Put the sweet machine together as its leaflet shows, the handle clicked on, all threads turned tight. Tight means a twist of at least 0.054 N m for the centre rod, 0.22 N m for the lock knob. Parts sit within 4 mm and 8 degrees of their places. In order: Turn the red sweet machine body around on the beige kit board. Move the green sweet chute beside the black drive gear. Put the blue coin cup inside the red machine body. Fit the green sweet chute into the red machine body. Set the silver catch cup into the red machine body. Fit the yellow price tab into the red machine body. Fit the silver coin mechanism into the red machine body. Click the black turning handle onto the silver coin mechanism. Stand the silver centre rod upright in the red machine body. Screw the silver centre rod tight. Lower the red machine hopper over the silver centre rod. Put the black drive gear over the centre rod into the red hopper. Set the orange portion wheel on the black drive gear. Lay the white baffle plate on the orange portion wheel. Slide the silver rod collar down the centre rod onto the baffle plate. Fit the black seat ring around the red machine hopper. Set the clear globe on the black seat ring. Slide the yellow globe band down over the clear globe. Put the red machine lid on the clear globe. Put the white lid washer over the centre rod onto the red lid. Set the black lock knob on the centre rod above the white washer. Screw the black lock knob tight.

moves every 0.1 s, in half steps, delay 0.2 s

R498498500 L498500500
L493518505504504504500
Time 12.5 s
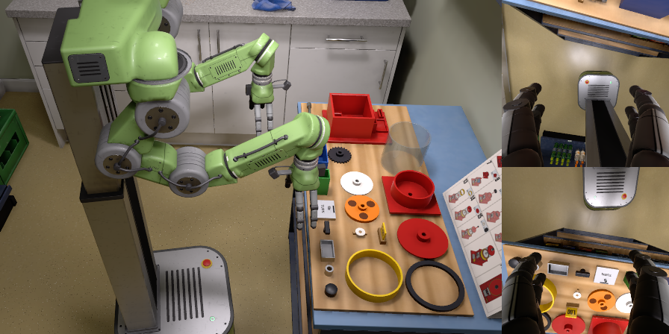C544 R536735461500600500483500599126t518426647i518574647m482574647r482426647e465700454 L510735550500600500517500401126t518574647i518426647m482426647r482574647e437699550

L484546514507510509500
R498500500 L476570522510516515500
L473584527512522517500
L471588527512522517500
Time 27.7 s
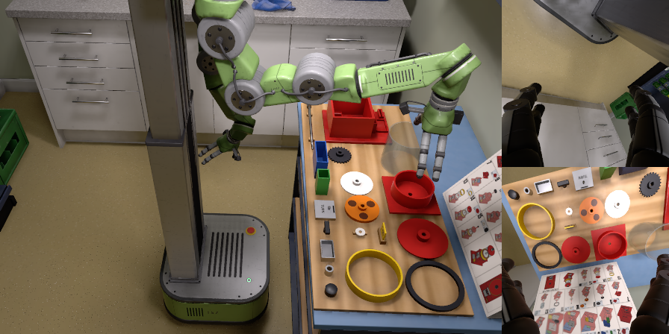C544 R611696471500600500520500598126t518399627i518602629m482602629r482398629e538654487 L468834613457587525419475446126t518574647i518426647m482426647r482574647e467708599

R511516569500522500500t500511509i500488507m500488507r500512507
R515524597500530500500t500512510i500488507m500488507r500512507
R518524609500536500500t500501501i500499501m500501500r500499500
R517524613500538500500t500509504i500486507m500488506r500512506e509510545
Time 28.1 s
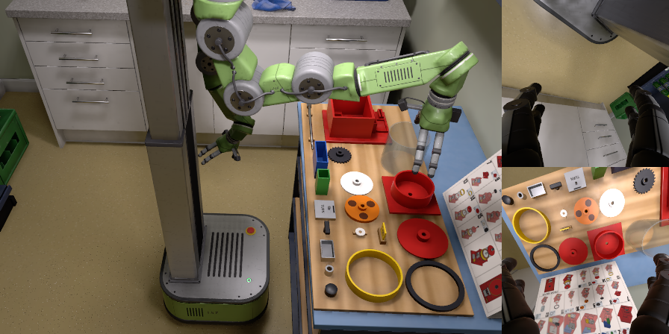C544 R612698480499600500530500595126t518406633i518594633m482594634r482406634e539655492 L468834613457587525419475446126t518574647i518426647m482426647r482574647e467708599

R515524611500538498500t500502501i500497502m500498501r500502501e511516545
R510528610500536498500t500503503m500499500r500501500e509512545
R508526610502536498500t500497500i500501500m500499501r500501501e509506545
R501526612502536498500t500508504i500482508m500480509r500521509e508516546 Le502500500
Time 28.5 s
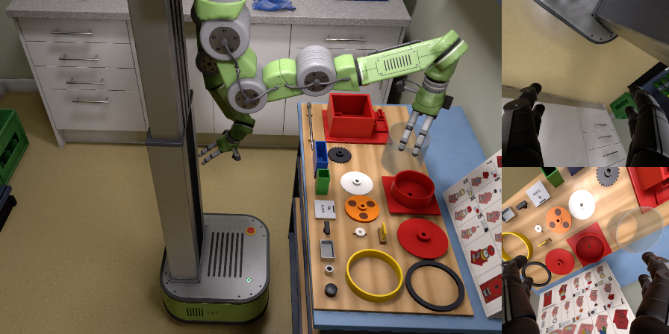C544 R616704504499600499555501583126t518413637i518586639m482587638r482413638e541657502 L468835613457587525419475446126t518574647i518426647m482426647r482574647e467708599

R492528611502538500500t500501500i500501500m500498501r500502501e504516546
R484528612502538500500i500503499e496510546
R478528608500538498500t500496498i500509495e492516547 Le502500500
R468528607500538498500e485520545
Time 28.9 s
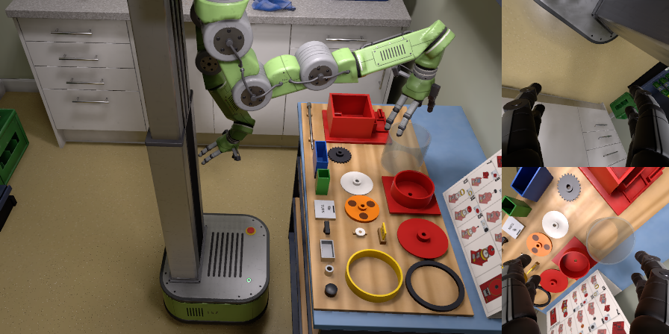C544 R616710527499600500576501565126t518415639i518581642m482581642r482420642e541659512 L468834613457587525419475446126t518574647i518426647m482426647r482574647e467708599

R460528603502536500500e481516542
R451526600502536500500e477510540
R445528598502538500500e473508538
R441526595502538500500e471508536
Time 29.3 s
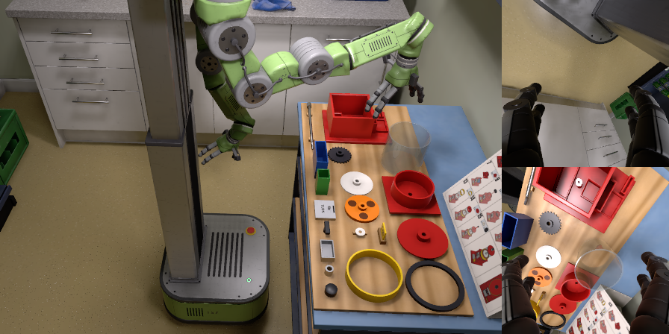C544 R608717553500600499592501539126t518412637i518587638m482588638r482412638e538662522 L468834613457587525419475446126t518574647i518426647m482426647r482574647e467708599

R439526595502538500500e471518536
R439526593502536500500e475520538 Le498502500
R441528589500534500500
R451528572500526500500
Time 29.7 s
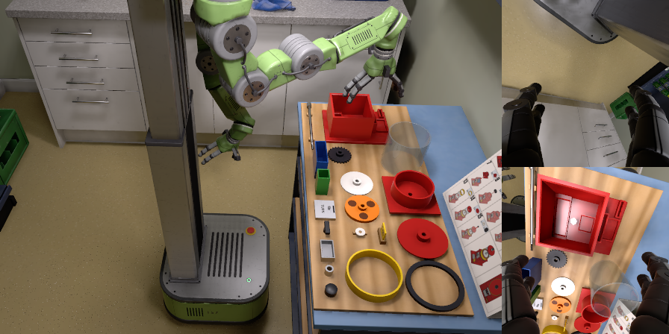C544 R597722571500600500599500516126t518412637i518587638m482588638r482412638e532665530 L468835613457587525419475446126t518574647i518426647m482426647r482574647e467708599

R464528553502518500500
R480522526
R492514507
R498508496
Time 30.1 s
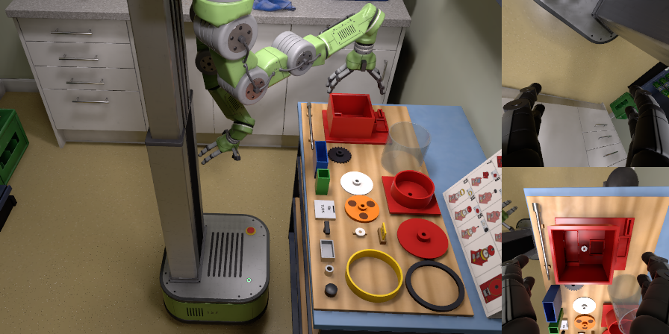C544 R588729585500600499600500498126t518412637i518587638m482588638r482412638e529666535 L468835613457587525419475446126t518574647i518426647m482426647r482574647e467708599

R500506496
R500504498
R498504498
R498502498
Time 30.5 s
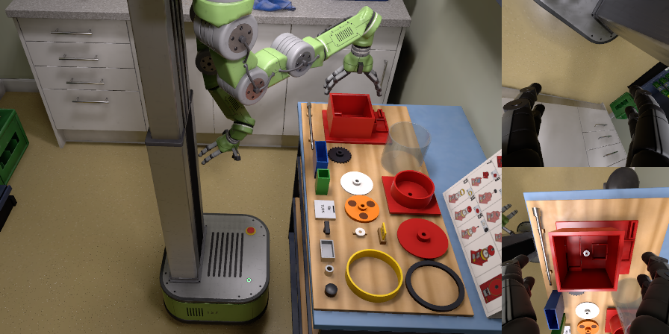C544 R588731585500600500600500498126t518412637i518587638m482588638r482412638e529667535 L468834613457587525419475446126t518574647i518426647m482426647r482574647e467708599

R498502498
hold
hold
hold
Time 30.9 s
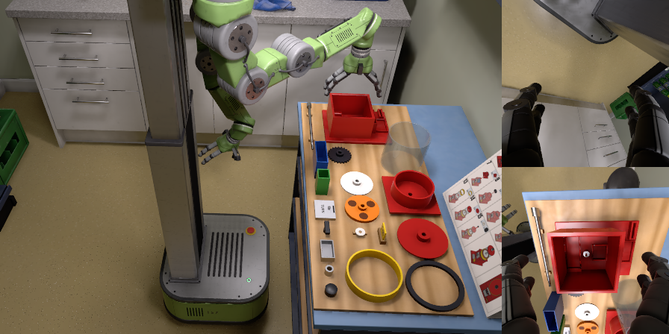C544 R588732585500600500600500498126t518412637i518587638m482588638r482412638e529667535 L468835613457587525419475446126t518574647i518426647m482426647r482574647e467708599

hold
hold
R498500496
hold
R498498496
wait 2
R500516498
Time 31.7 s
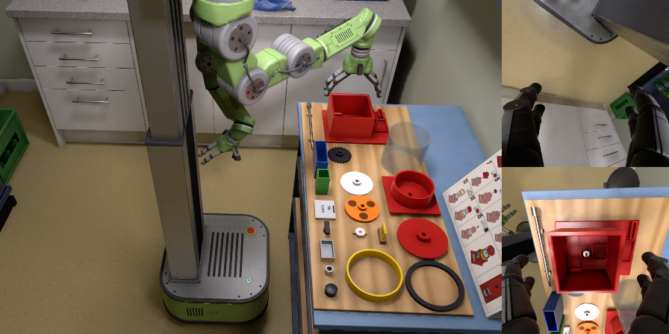C544 R588732585500600500600500498126t518412637i518587638m482588638r482412638e529668535 L468835613457587525419475446126t518574647i518426647m482426647r482574647e467708599

R502534498500502498500
R502544498
R500542498
R500534498500500500500
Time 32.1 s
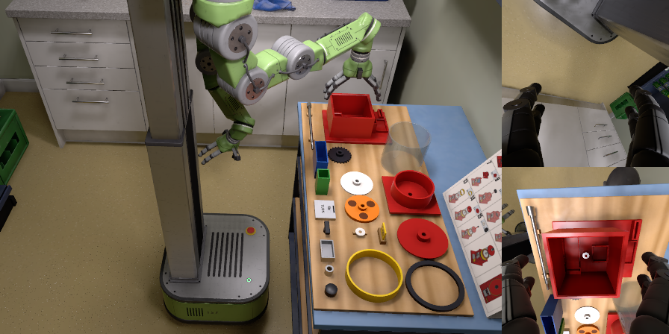C544 R588738585500600500600500498126t518412637i518588638m482588638r482412638e529670535 L468835613457587525419475446126t518574647i518426647m482426647r482574647e467708599

R498524498
R498512498
hold
hold
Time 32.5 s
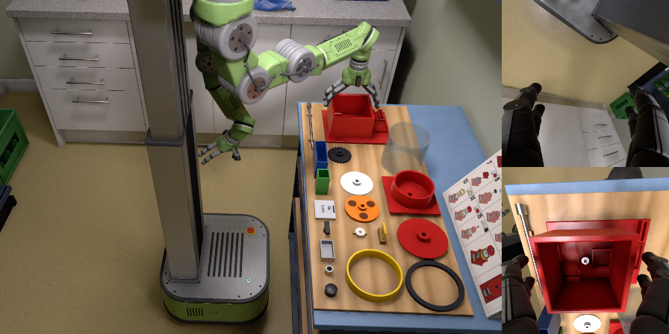C544 R588743585500600499600500498126t518412637i518588638m482588638r482412638e530672535 L468835613457587525419475446126t518574647i518426647m482426647r482574647e467708599

Rt500502502i500499501m500498502r500502502
Rt500508505i500494505m500493505r500507505
Rt500511507i500490507m500489507r500511507
Rt500511507i500489507m500487507r500513507
Rt500509505i500487506m500488505r500512505
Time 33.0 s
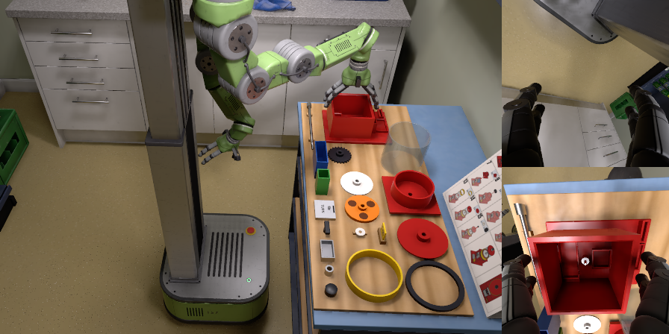C544 R588743585500600500600500498126t518418642i518584641m482583642r482417642e529672535 L468835613457587525419475446126t518574647i518426647m482426647r482574647e467708599

Rt500501500i500488503m500494502r500499499
Rt500503500i500489504m500489504r500511504
R498500498t500520505i500464508m500464508r500537508
Rt500539507i500441504m500440504r500564505
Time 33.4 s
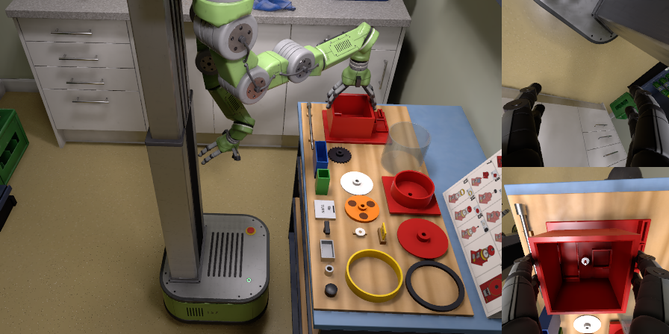C544 R589743585500600500600500498126t518422644i518576645m482576645r482421643e530672535 L468835613457587525419475446126t518574647i518426647m482426647r482574647e467708599

Rt500543506i500434501m500434501r500570502
Rm500434501
R498494498
R498488498
R498484498
R498480498
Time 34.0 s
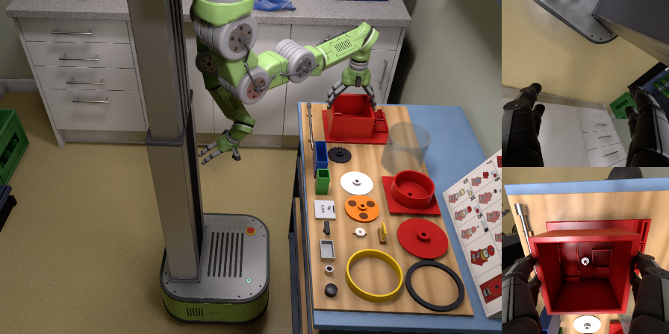C544 R588743585500600500600500498126t518424644i518575645m482575645r482425645e529672535 L468835613457587525419475446126t518574647i518426647m482426647r482574647e467708599

hold
Ri500432501m500433501
hold
R500480498
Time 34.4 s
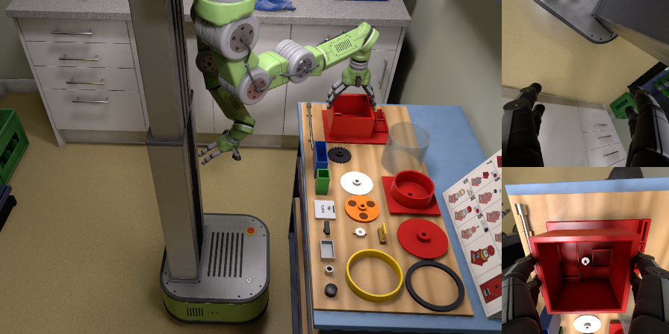C544 R588743585500600500600500498126t518424644i518574645m482574645r482425645e529672535 L468834613457587525419475446126t518574647i518426647m482426647r482574647e467708599

hold
R506480504500498498500
R513480509500492498500
R517480511502482500500
R523480510502472500500
R529480512500460500500
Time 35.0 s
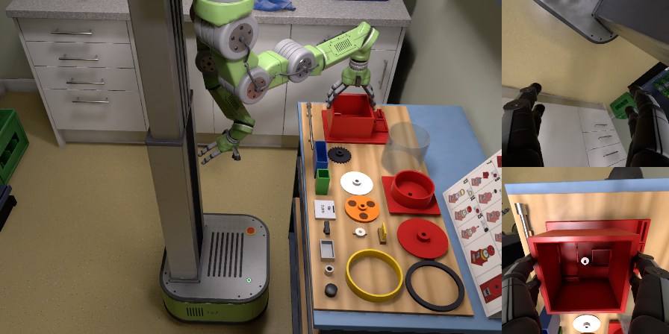C544 R589743585500600499600500501126t519423644i518574645m482573646r482423644e530671536 L467834613457587525419475446126t518574647i518426647m482426647r482574647e467708599

R533480515500452500500
R531480516502450500500
R527480518502448502500
R526480520502446502500
